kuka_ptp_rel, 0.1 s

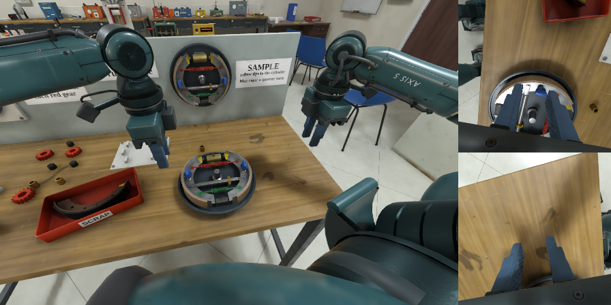R joints 122 91 -106 120 -83 104 -42, 326 -414 144, 0 0 -100, -95 31 0, 30. L joints 105 7 -90 88 105 -92 -27, 419 -45 164, 0 0 -100, 95 -30 0, 31. Torso joints 302. Base. Head -29 43. Camera 102 -40 435, 65 -35 -68, -48 -88 0

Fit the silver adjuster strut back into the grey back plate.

END
